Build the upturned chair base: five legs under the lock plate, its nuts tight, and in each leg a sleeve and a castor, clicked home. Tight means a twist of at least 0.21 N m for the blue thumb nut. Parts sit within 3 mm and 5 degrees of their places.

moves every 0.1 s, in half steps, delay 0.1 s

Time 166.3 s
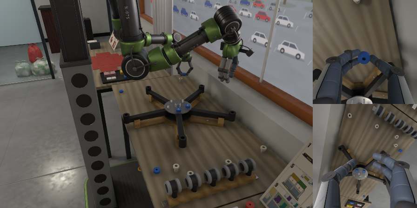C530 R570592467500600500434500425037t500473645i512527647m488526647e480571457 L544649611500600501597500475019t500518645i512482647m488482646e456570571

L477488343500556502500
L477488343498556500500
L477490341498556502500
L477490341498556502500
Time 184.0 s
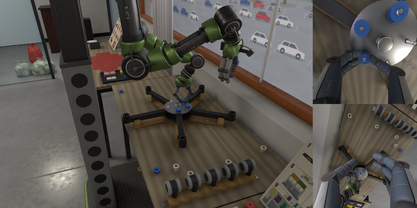C530 R570592467500600500434500425037t500473645i512527647m488526647e480571457 L534658541500600500400500491017t500518644i512485645m488482646e475565557

L498498502500594500500i500518493m500522491
L500496502500578500500
L500496502500550500500t500475488i500515494
hold
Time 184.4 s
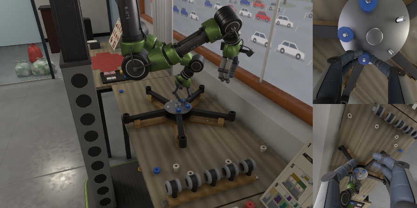C530 R570592467500600500434500425037t500473645i512527647m488526647e480571457 L534658541500600500408500539016t500518644i512488645m488482646e475565554

Lt500476489i500512495m500521491
Lt500477489m500520492
Lt500478490i500511496
L502498502500504500500m500521491
L502498502500522500500
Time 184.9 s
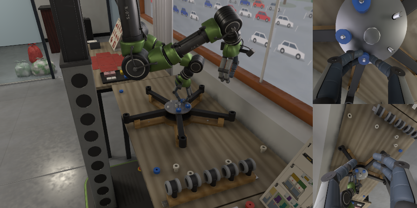C530 R570592467500600500434500425037t500473645i512527647m488526647e480571457 L534658541500600500410500544016t500518644i512488645m488482646e474565554

L502498502500546500500
L502498502500566500500
L502498502500572500500t500478490i500510495m500519492
L500498500500556500500
